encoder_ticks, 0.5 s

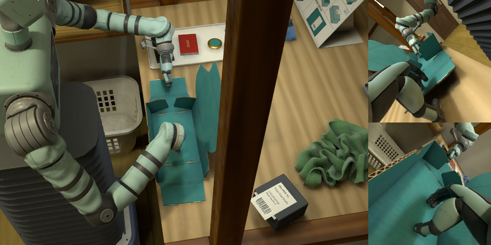R joints 23 23 -28 105 73 -86 -18, 422 -70 816, 17 -2 -99, 18 98 1, 47, tips 13 10 105, 18 70 105, 3 70 105. L joints 23 43 -23 87 121 -84 -53, 423 203 812, 1 -27 -96, -3 96 -27, 28, tips 13 -11 90, 13 -67 92, 5 -37 62. Torso joints 274. Base. Camera 309 -953 2082, 9 60 -79, 99 -17 -1
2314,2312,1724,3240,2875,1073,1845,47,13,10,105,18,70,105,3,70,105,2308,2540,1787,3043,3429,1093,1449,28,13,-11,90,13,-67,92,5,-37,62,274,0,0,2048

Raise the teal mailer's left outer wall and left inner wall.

2307,2308,1725,3223,2872,1091,1819,32,15,14,105,18,68,104,3,70,105,2309,2507,1787,3060,3442,1114,1454,28,13,-11,90,13,-67,92,5,-37,63,274,0,0,2048
